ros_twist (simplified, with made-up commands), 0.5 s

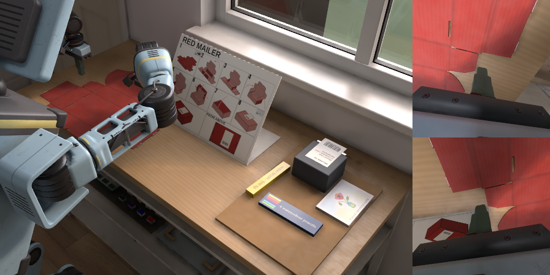R 635 -99 62, 1 1 -100, 10 99 1, 0. L 672 281 55, 0 -2 -100, 10 100 -2, 0. Base. Camera -374 -970 1009, 65 41 -64, 54 -84 0

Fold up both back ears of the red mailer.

right_twist: {linear: {x: -0.001, y: -0.003, z: -0.074}, angular: {x: 0.00, y: 0.00, z: 0.00}}
right_gripper: {position: 0.000}
left_twist: {linear: {x: 0.003, y: 0.004, z: -0.065}, angular: {x: 0.00, y: 0.00, z: -0.01}}
left_gripper: {position: 0.000}
cmd_vel: {linear: {x: 0.000, y: 0.000}, angular: {z: 0.000}}
